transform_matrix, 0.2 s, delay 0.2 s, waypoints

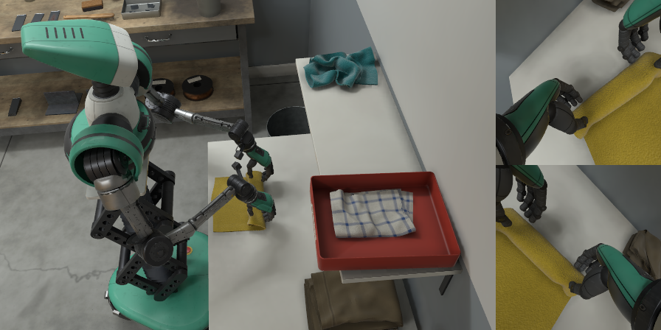R 423 -99 837, -21 4 -98, 96 17 -21, 31, tips 15 24 124, 21 70 125, 4 70 125, -13 70 121, -28 72 109. L 435 69 837, -22 -5 -97, -96 20 20, 31, tips 15 -24 124, 21 -70 125, 4 -70 125, -13 -70 121, -27 -72 110. Base. Camera 393 -1133 2241, 1 67 -74, 100 -7 -6
right matrix: -0.156 0.964 -0.215 0.423 0.985 0.168 0.041 -0.099 0.075 -0.205 -0.976 0.837; gripper: 0.031; thumb: 0.015 0.024 0.124; index: 0.021 0.070 0.125; middle: 0.004 0.070 0.125; ring: -0.013 0.070 0.121; little: -0.028 0.072 0.109
left matrix: -0.186 -0.958 -0.217 0.435 -0.978 0.202 -0.052 0.069 0.094 0.202 -0.975 0.837; gripper: 0.031; thumb: 0.015 -0.024 0.124; index: 0.021 -0.070 0.125; middle: 0.004 -0.070 0.125; ring: -0.013 -0.070 0.121; little: -0.027 -0.072 0.110
base: 0.000 0.000 0.000

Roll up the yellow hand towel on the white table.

right matrix: -0.151 0.952 -0.267 0.433 0.985 0.168 0.040 -0.100 0.083 -0.257 -0.963 0.822; index: 0.021 0.071 0.126; little: -0.027 0.072 0.109
left matrix: -0.185 -0.946 -0.266 0.445 -0.978 0.204 -0.045 0.068 0.096 0.251 -0.963 0.822; gripper: 0.032; thumb: 0.015 -0.023 0.125; ring: -0.013 -0.071 0.121
